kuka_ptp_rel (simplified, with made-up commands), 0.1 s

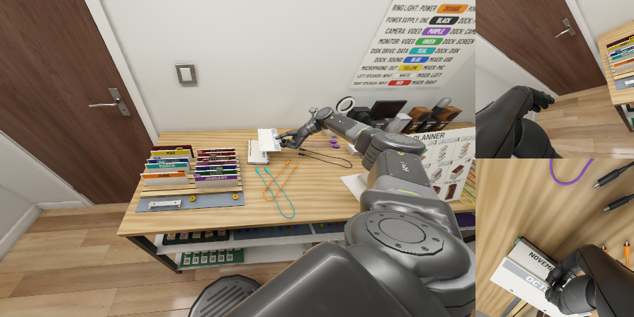R joints 61 70 -70 49 -46 73 -94, 505 -519 100, 53 83 -16, -7 -14 -99, 0, tips 14 40 124, 23 54 126, 6 54 126, -11 43 56, -22 42 51. L joints 32 119 20 117 121 -86 33, 271 339 477, 0 0 -100, -100 0 0, 96, tips 15 12 123, 21 -106 124, 4 -106 125, -13 -107 122, -28 -104 102. Torso joints 308. Base. Head -30 44. Camera 76 -43 581, 61 -36 -71, -50 -87 1

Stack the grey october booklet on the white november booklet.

R: PTP_REL {A1 -0.13, A2 0.06, A3 0.00, A4 0.04, A5 0.10, A6 -0.05, A7 -0.11}
